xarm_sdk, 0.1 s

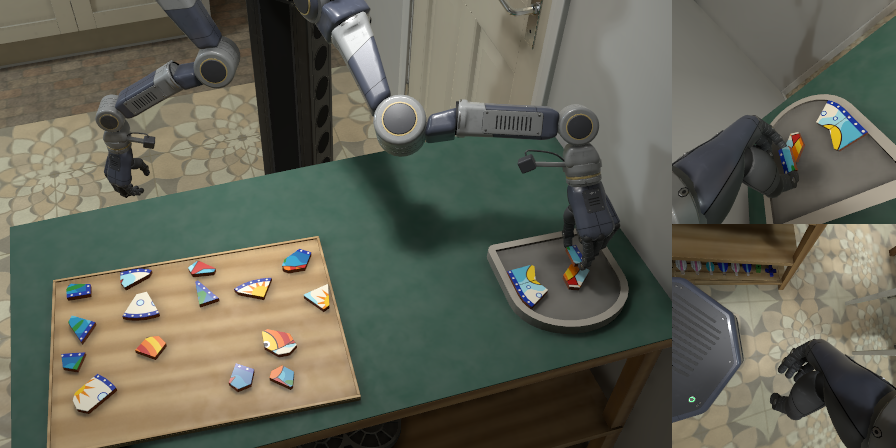R 170 -294 545, -56 0 -83, 83 0 -56, 32, tips 15 23 124, 21 70 125, 4 70 125, -12 70 122, -28 73 109. L 195 788 875, 0 0 -100, -70 -71 1, 24, tips 15 -20 124, 15 -73 125, 7 -45 66, -10 -42 59, -22 -40 54. Base. Camera 1221 874 1984, -59 -33 -74, -48 88 -2
right.set_servo_cartesian([170.4, -293.7, 545.0, -145.8, 0.3, 89.9])
right.set_gripper_position(279)
right.move_thumb(15.0, 23.3, 124.2)
right.move_index(20.9, 69.9, 125.5)
right.move_middle(4.1, 69.7, 125.4)
right.move_ring(-12.4, 70.1, 121.8)
right.move_little(-27.6, 72.6, 109.4)
left.set_servo_cartesian([195.0, 788.1, 875.4, 179.7, 0.0, -44.7])
left.set_gripper_position(208)
left.move_thumb(15.4, -20.4, 124.0)
left.move_index(14.8, -73.1, 125.4)
left.move_middle(6.7, -44.7, 66.2)
left.move_ring(-9.8, -41.7, 59.1)
left.move_little(-21.8, -40.2, 53.8)
base.move(0.0, 0.0, 0.0)

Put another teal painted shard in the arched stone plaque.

right.set_servo_cartesian([170.7, -294.1, 544.7, -145.7, 0.2, 89.9])
right.move_thumb(15.0, 22.7, 124.4)
right.move_index(20.9, 70.0, 125.5)
right.move_ring(-12.5, 70.0, 121.8)
right.move_little(-27.5, 72.5, 109.4)
left.set_servo_cartesian([196.0, 787.5, 875.9, 179.7, 0.1, -44.7])
left.set_gripper_position(75)
left.move_thumb(15.5, -25.9, 123.1)
left.move_index(15.4, -67.7, 124.5)
left.move_middle(6.8, -44.7, 66.3)
left.move_little(-21.6, -40.2, 53.9)
base.move(-26.3, 27.1, 0.1)
